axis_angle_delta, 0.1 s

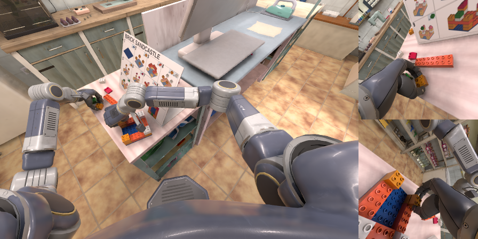R 445 212 898, 42 12 -90, -28 96 0, 25, tips 13 27 124, 22 67 125, 5 67 125, -10 43 56, -22 41 51. L 592 356 871, 0 0 -100, -98 22 0, 28, tips 15 -25 125, 24 -68 126, 6 -68 126, -10 -40 66, -21 -39 59. Base. Camera 102 -11 1388, 53 -9 -84, -17 -99 0

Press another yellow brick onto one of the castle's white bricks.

right position: 0.1 0.0 -1.0; rotation: -0.96 0.27 -0.01 0.1; gripper: 1.0; thumb: 0.5 3.8 -1.7; index: -0.1 -2.2 -0.7; middle: 0.0 -1.9 -0.8; ring: 0.0 0.0 0.0; little: 0.0 0.0 0.0
left position: 0.0 0.0 -0.1; rotation: -0.60 0.80 -0.05 0.1; gripper: 1.1; thumb: 0.4 -3.7 -1.6; index: -0.3 1.7 -0.6; middle: 0.0 1.6 -0.8; ring: 0.0 0.0 -0.2; little: 0.0 0.0 -0.2
base: 0.0 0.0 0.0
